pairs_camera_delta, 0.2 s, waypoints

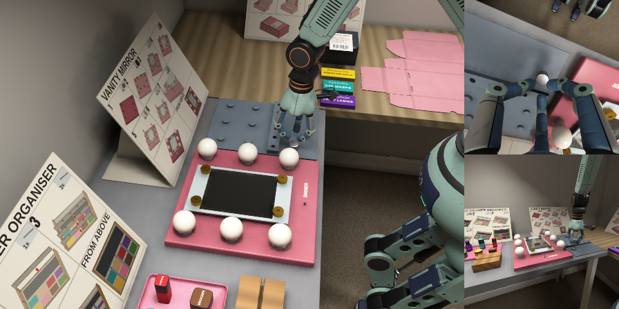R 167 -56 1203, -1 73 68, -34 64 -69, 22, tips 0 -21 145, 16 9 144, -15 9 144. Base. Camera 841, 1 -73 -68

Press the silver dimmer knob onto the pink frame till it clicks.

position x=+0 y=+0 z=+0 rotation rx=+0.0 ry=+0.1 rz=+0.1 grip=+13 thumb thumb_x=+0 thumb_y=-5 thumb_z=+2 index index_x=+6 index_y=+4 index_z=+3 middle middle_x=-7 middle_y=+4 middle_z=+3
